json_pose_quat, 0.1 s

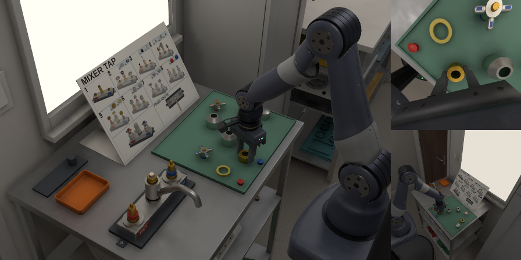R 425 -13 879, 0 0 -100, 97 -23 0, 39. Base. Camera -145 928 1917, 48 -59 -65, -77 -64 1
{"arm": {"position": [0.425, -0.013, 0.879], "rotation": [0.002, 0.783, 0.622, 0.000], "gripper": 0.039}, "base": [0.000, 0.000, 0.000]}

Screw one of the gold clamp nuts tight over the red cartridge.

{"arm": {"position": [0.425, -0.010, 0.884], "rotation": [0.002, 0.776, 0.631, 0.000], "gripper": 0.023}}
